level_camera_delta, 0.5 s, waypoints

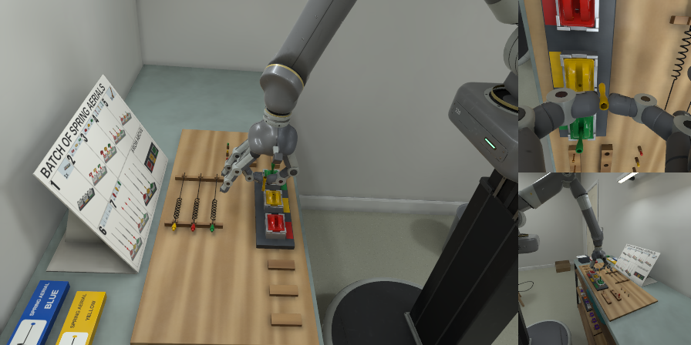R 60 607 764, -7 100 0, -100 -7 -3, 5, tips 0 -16 157, 30 95 177, 0 12 159, -30 95 176. Base. Camera 708, 5 60 80, 100 -8 0

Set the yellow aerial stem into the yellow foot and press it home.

R521502502501500500495t500505498i500500500m500492496r500500500 B500500500
